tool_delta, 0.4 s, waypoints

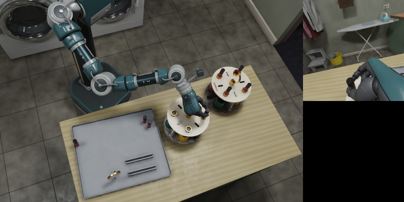R 320 1126 472, 73 68 -5, -6 -1 -100, 5, tips 16 33 124, 16 61 125, 7 45 63, -10 43 56, -22 42 51. Base. Camera 2175, 6 91 42, 100 -7 0

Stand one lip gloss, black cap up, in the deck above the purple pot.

R493500507500500501495t501513496i502487496m500500500r500500500l501499500 B500500500
